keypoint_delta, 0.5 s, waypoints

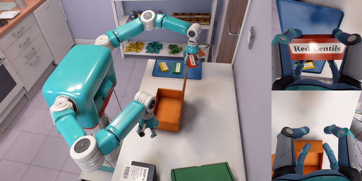R -30 837 556, 0 100 0, -49 0 87, 45, tips 0 -29 123, 29 0 123, 0 29 123, -29 0 123. L 268 871 1101, -1 100 0, 67 1 -74, 82, tips 0 50 124, 48 0 123, 0 -45 123, -44 0 123. Base. Camera 973, -8 71 70, 99 11 0

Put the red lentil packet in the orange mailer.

R500500500502500496497500504t500500500i500500500m500500500r500500500 L398482409517499552485499447t500495500i486500499m501513499r511500499 B500500500
